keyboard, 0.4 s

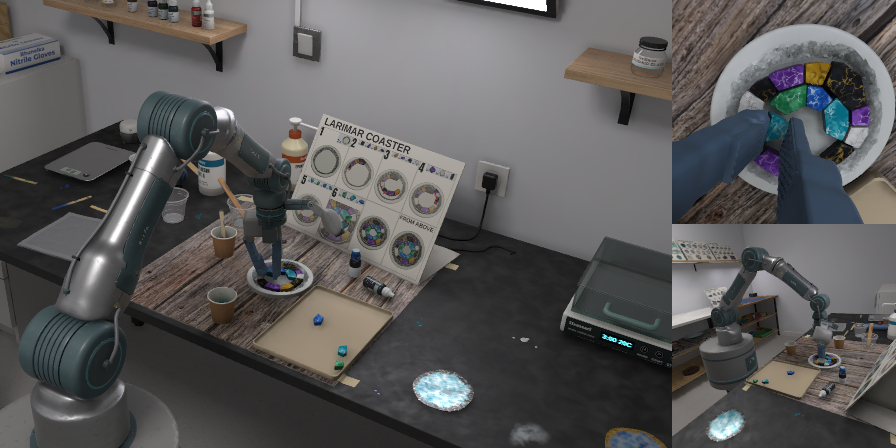R -89 1006 1568, 5 100 -1, 100 -5 -2, 14. Base. Camera 1034, 3 49 87, 100 -5 0

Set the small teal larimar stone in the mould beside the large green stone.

> f4 l1 x3
